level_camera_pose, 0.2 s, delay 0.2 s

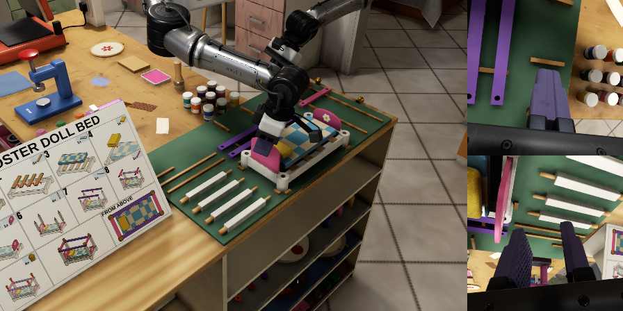R 76 651 853, -25 96 10, -29 2 -96, 32. L 110 666 1217, -54 79 -29, -68 -20 71, 0. Base. Camera 817, 0 63 78, 100 -1 0
R519663463475596510471502404032 L527667554446579471432480571000 B500500500

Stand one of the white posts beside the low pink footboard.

R517665456474597499502500400032 L527666556446579472433479571000
